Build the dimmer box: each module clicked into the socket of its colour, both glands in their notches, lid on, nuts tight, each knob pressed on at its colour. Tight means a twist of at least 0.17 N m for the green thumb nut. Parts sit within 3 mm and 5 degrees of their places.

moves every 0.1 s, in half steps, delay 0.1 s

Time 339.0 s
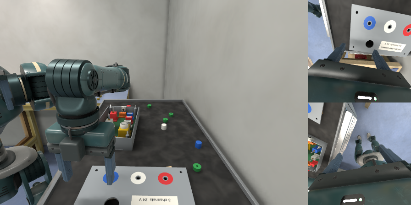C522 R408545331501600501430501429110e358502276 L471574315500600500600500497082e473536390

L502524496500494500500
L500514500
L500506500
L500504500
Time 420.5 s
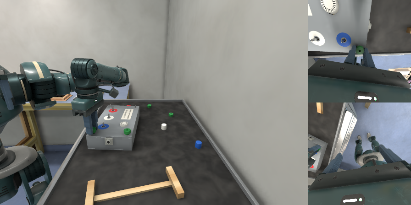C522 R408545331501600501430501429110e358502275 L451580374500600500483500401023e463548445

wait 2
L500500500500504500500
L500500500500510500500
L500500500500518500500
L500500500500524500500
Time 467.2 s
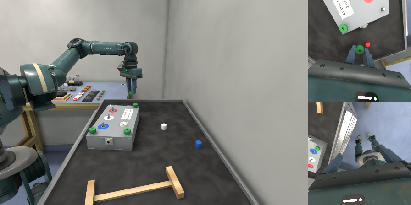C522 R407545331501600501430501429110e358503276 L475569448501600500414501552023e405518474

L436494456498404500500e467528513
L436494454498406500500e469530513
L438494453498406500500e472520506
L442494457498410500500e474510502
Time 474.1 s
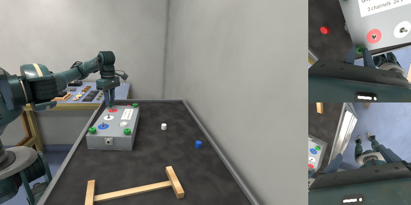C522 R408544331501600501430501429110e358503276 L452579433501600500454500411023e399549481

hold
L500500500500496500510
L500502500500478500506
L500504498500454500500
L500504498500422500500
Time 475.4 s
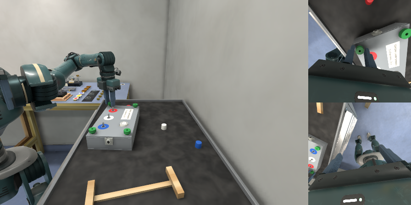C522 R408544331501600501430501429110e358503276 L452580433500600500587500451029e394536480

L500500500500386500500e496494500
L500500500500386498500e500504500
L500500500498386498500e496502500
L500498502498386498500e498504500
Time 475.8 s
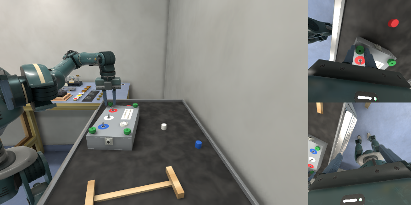C522 R408545331501600501430501429110e358503276 L452579433500600500595500530029e393534479

L500498502498386500500e500500500
L500500500500386500500e500496500
L500500498500386500500e502498500
L500500500500386500500e500496500
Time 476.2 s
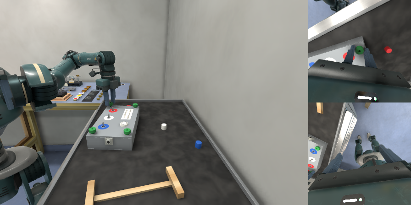C522 R408544331501600501430501429110e358503276 L452579433500600500543500590029e393534479

L500498500498386500500e500504502
L500500500498386500500e498498500
L500500500498386498500e500506500
L500500500500386500500e498492498
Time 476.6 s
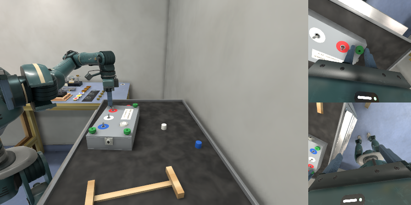C522 R408545331501600501430501429110e358503276 L452579433500600500464500593029e393534479

L500500500500386500500e502498500
L500498500500386500500e500492498
L500498500498386498500e502506500
L500500500498386500500e498498500
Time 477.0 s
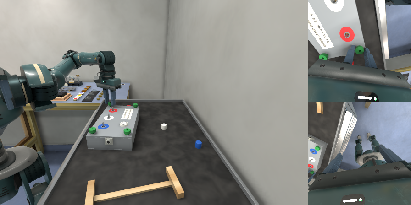C522 R408545331501600501430501429110e358503276 L452579433500600500407500538029e393533479

L500500500498390500500
L500500500500408500500e491470493
L500498500500438500483
L500500500500488500500
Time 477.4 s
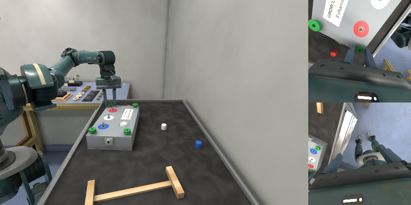C522 R408544331501600501430501429110e358503276 L452579433500600500407500464029e392530478

L500500500500534500500
L500500500500576500500e509534509
L500502500500604500500
L500502500502616500500
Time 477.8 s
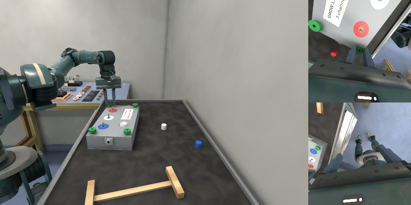C522 R408545331501600501430501429110e358503276 L452579433500600500402500479023e392532479

L500502500502616500500e513540509
L500502500502616500500
L500502500502616502500e519540506
L500502500502616502500
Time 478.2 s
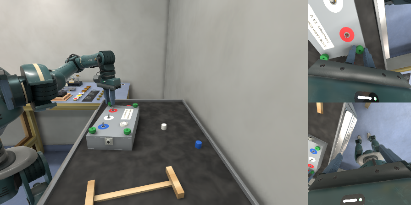C522 R408544331501600501430501429110e358503276 L452579433501600500413501549023e395540480

L500502500502616500500e514534503
L500502500502616500500e506516501
L500502500502618500500
L500502500502618500500e502504500
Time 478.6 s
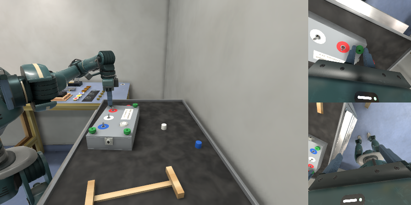C522 R408544331501600501430501429110e358503276 L452579433501600500478501597023e398546481

L500502500502616500500e500492498
L500502498502616500500
L500502498502616500500e502492498
L500502498502618500500
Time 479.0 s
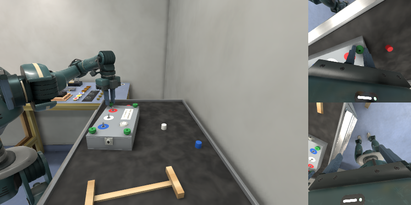C522 R408544331501600501430501429110e358503276 L452579433500600499565500576023e398546481

L500502498502618500500e500498500
L500502498502616500500e498494500
L500502498502616500500
L500502498502616500500e494498503
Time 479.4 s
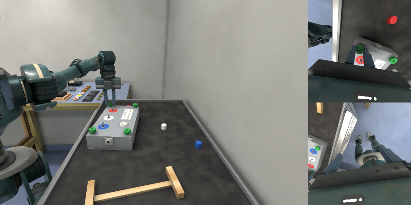C522 R408544331501600501430501429110e358503276 L452579433500600500600500502023e398546481

L500502498500618500500
L500502498500618500500e498494498
L500502498500612500500
L500502498500586500500
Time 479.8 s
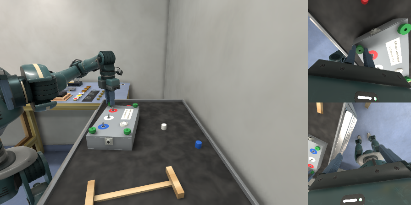C522 R408545331501600501430501429110e358503276 L452579433500600500568500427023e398546481

L500502498500558500500
L500502498502542500500e498492500
L500502498502538500500e488478501
L500502500500538500500
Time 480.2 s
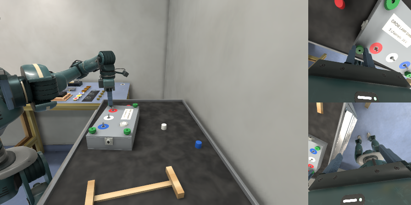C522 R408544331501600501430501429110e358503276 L452579433500600500526500403023e398547481

L500502498500544500500
L498502498502570500500
L498502498502594500500
L498502498502590502500
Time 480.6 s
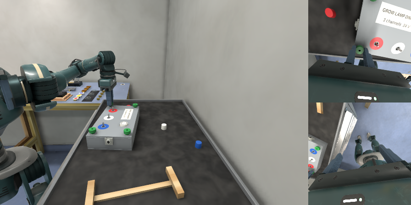C522 R408545331501600501430501429110e358503276 L452579433501600499490500401023e398547481

L500502498502568502500
L500502498502536500500e508512501
L500502498500514500500
hold
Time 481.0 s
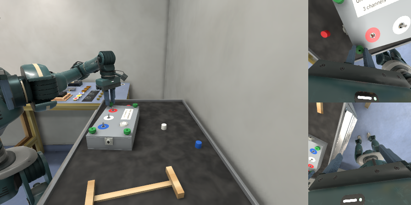C522 R408545331501600501430501429110e358503276 L452579433500600500444500417023e400550481

hold
L500500500500500500500
hold
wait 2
L500500500500474500510
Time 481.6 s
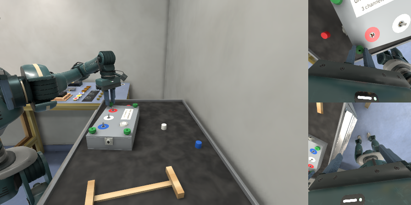C522 R408545331501600501430501429110e358503276 L452579433500600500442500418023e400550481

L500502498500448500506
L500502498500418500500
L498500500500398500500
L500498502500386498500e484472499
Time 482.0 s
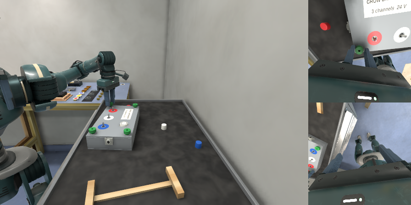C522 R408545331501600501430501429110e358503276 L452579433500600500472500404029e399547481

L500498500498384498500
L500500500498384500500
L500500500498384500500
L500500500500384500500
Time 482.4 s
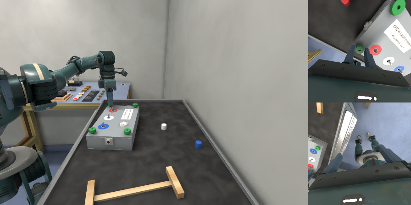C522 R408545331501600500430501429110e358503276 L452579433500600500552500414029e396541480

L500500500500384498500
L500500500500384498500e492484497
L500500500498384498500e496498498
L500500500498384500500e500506502
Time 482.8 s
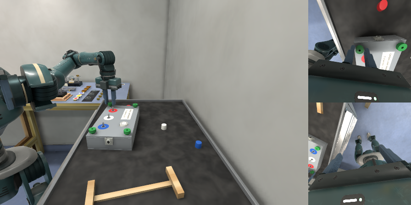C522 R408545331501600501430501429110e358503276 L452579433500600500596500471029e393533479

L500500502498382500500e500502500
L500500500498382500500e500506502
L500500500500384498500e496498500
L500500500500384498500e498490496
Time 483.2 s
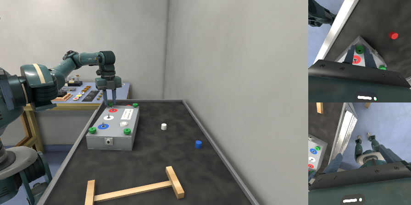C522 R408544331501600501430501429110e358503276 L452579433500600500580500560029e393534479

L500500500500384500500e500496500
L500500500498384500500e500494498
L500500500498384500500e502502500
L500498500498382500500e498498500
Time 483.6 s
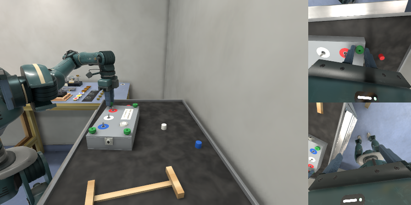C522 R408544331501600501430501429110e358503276 L452579433500600500510500600029e393533479

L500498500500382498500e502502500
L500500500500384500500e500498500
L500500500498384500500e500506502
L500500500498384500500e500500500
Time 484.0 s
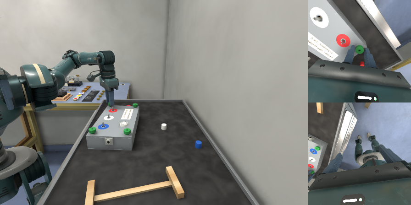C522 R408545331501600501430501429110e358503276 L452579433500600500433500574029e393533479

L500500500500384500500e500502502
L500500500500384500500
L500500500500388498500e496488496
L500500500500406500500e502504502
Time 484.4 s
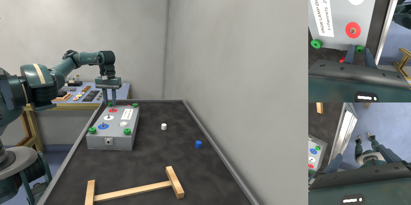C522 R408545331501600501430501429110e358504276 L452579433500600500400500500029e392532479

L500500500498434500483
L502500500498486500500
L500500500500534500500
L500500500502578500500e511528507
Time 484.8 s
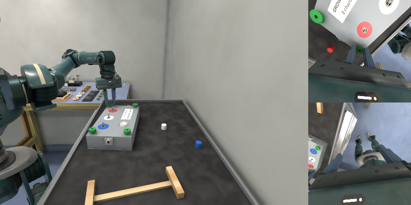C522 R408545331501600501430501429110e358503276 L452579433500600500410500456023e392532479

L500500500502602500500
L500500500500614500500e515546509
L500500500500616500500
L500500498502616500500e518538504
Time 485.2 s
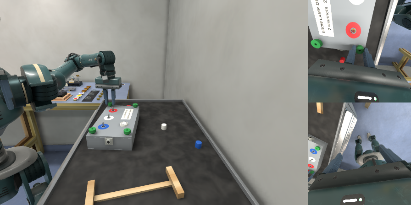C522 R408545331501600501430501429110e358503276 L452579433500600500402500520023e395539480

L500500498502616500500
L500500498502618500500
L500500498502618500500e504504500
L500500498502616502500
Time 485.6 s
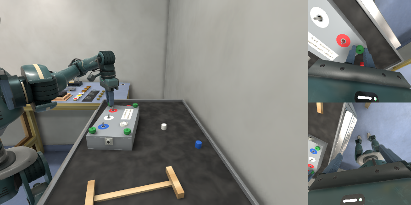C522 R408544331501600501430501429110e358504276 L452579433501600500449501586023e398546481

L500500500502616502500e502496500
L500500500502618500500
L500500498502618500500e496498502
L500500498502616500500e500496500
